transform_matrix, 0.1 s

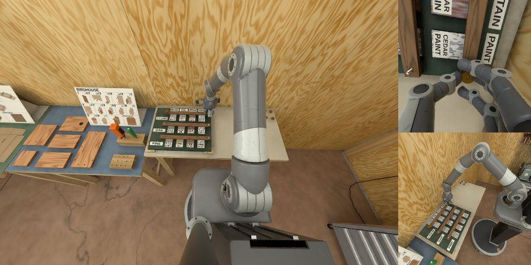R 655 89 69, 8 1 -100, 100 5 8, 21, tips 0 -16 174, 30 -4 173, 0 28 179, -30 -3 172. Base. Camera 6 157 878, 50 1 -87, 1 -100 0
matrix: -0.052 0.995 0.083 0.655 0.999 0.052 0.005 0.089 0.001 0.083 -0.997 0.069; gripper: 0.021; thumb: 0.000 -0.016 0.174; index: 0.030 -0.004 0.173; middle: 0.000 0.028 0.179; ring: -0.030 -0.003 0.172
base: 0.000 0.000 0.000

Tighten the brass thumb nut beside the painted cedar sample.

matrix: 0.092 0.992 0.087 0.658 0.996 -0.091 -0.007 0.092 0.001 0.088 -0.996 0.070; gripper: 0.004; thumb: 0.000 0.003 0.166; middle: 0.000 0.005 0.171; ring: -0.030 -0.002 0.172
base: 0.000 0.000 -0.001
